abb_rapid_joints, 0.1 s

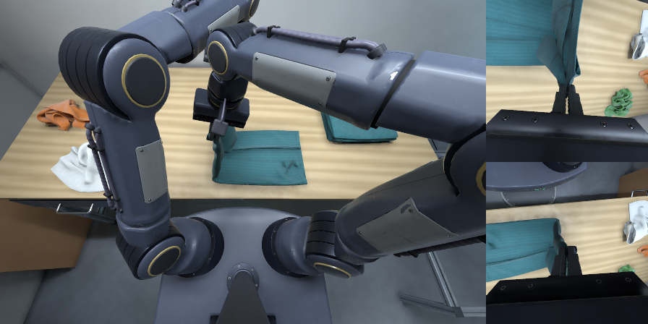R joints -67 19 -22 99 5 66 44, 311 74 1104, 0 28 -96, 0 96 28, 3. L joints -39 42 -15 63 -22 93 28, 512 73 1093, -1 29 -96, 0 96 29, 3. Torso joints 499. Base. Head 0 63. Camera 36 1 1492, 45 0 -89, 0 -100 0
T_ROB_R: MoveAbsJ [-67.3,19.2,-22.3,99.0,4.9,65.8,43.6], vmax, fine, tool0;
T_ROB_R: g_MoveTo 3.5;
T_ROB_L: MoveAbsJ [-38.6,42.1,-14.9,62.9,-22.5,93.3,28.0], vmax, fine, tool0;
T_ROB_L: g_MoveTo 3.5;
Set_torso [498.9];
Set_base [0.0,0.0,0.0];
Set_head [0.1,63.0];

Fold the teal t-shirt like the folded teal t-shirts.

T_ROB_R: MoveAbsJ [-65.1,15.4,-22.9,104.2,5.1,62.8,40.3], vmax, fine, tool0;
T_ROB_R: g_MoveTo 0.0;
T_ROB_L: MoveAbsJ [-40.7,45.3,-14.9,61.4,-23.0,93.7,30.7], vmax, fine, tool0;
T_ROB_L: g_MoveTo 0.0;
Set_base [0.0,0.2,0.0];
